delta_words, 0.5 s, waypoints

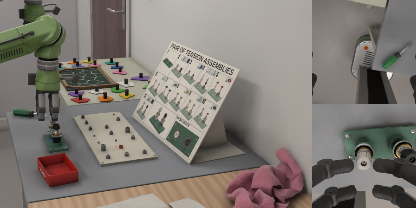R -307 520 1369, -7 100 -2, 29 0 -96, 20, tips 19 -18 130, 18 18 130, -18 18 130, -18 -17 130. L -401 386 1689, -1 100 0, 48 0 -88, 126, tips 18 74 147, 18 -74 147, -18 -74 147, -18 74 147. Base. Camera 587, 1 32 95, 100 -2 0

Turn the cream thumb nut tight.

R right 0 cw 1 close 11t500505500i500493500m500494500r500507500 L right 0 B500500500
